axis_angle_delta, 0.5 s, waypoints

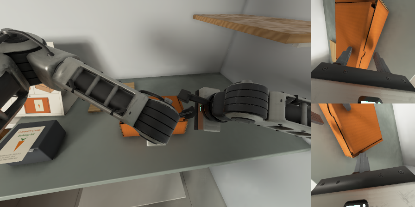R 434 -80 91, 61 26 -75, 78 -2 63, 0. L 394 40 71, 64 10 -77, -76 -12 -64, 66. Base. Head 6 40. Camera 125 8 386, 76 7 -64, 10 -100 0

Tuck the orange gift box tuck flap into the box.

right position: 0.6 -4.0 1.2; rotation: -0.60 -0.70 -0.39 0.4
left position: -0.2 0.0 -1.6; rotation: 0.64 0.10 -0.76 1.1; gripper: 6.5
base: 0.0 0.0 0.0
head: -0.3 0.0
